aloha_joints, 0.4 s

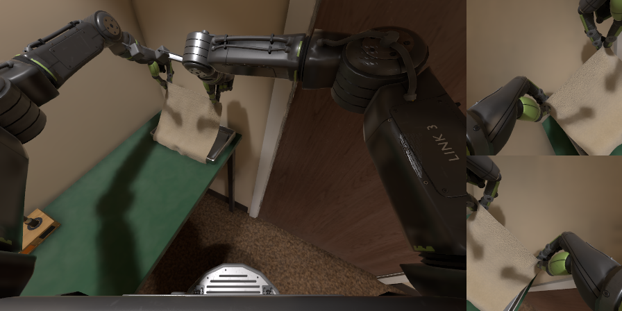R joints 103 -1 -104 69 66 -76 92, 607 60 195, 8 4 -100, 96 -27 7, 0, tips 16 40 125, 24 51 126, 8 48 126, -10 43 56, -22 42 51. L joints 94 31 -92 44 113 -58 -35, 692 233 192, 5 -2 -100, -74 67 -5, 0, tips 15 -41 124, 25 -50 126, 6 -52 125, -10 -43 56, -22 -42 51. Torso joints 391. Base. Head 0 52. Camera 100 2 553, 61 0 -79, 0 -100 0
[1.644, 0.536, -1.606, 0.767, 1.971, -1.007, -0.603, 0.00, 0.015, -0.041, 0.124, 0.025, -0.050, 0.126, 0.006, -0.052, 0.125, -0.010, -0.043, 0.056, -0.022, -0.042, 0.051, 1.804, -0.015, -1.816, 1.199, 1.154, -1.329, 1.598, 0.00, 0.016, 0.040, 0.125, 0.024, 0.051, 0.126, 0.008, 0.048, 0.126, -0.010, 0.043, 0.056, -0.022, 0.042, 0.051, 0.391, 0.000, 0.000, 0.000, 0.001, 0.906]

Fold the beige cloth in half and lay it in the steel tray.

[1.581, 0.506, -1.565, 0.715, 1.980, -0.939, -0.666, 0.00, 0.016, -0.052, 0.119, 0.022, -0.043, 0.123, 0.005, -0.046, 0.122, -0.010, -0.043, 0.056, -0.022, -0.042, 0.051, 1.766, -0.019, -1.857, 1.182, 1.078, -1.289, 1.622, 0.00, 0.016, 0.056, 0.120, 0.022, 0.044, 0.123, 0.006, 0.042, 0.123, -0.011, 0.043, 0.055, -0.022, 0.042, 0.051, 0.391, 0.000, 0.000, 0.000, -0.001, 0.905]
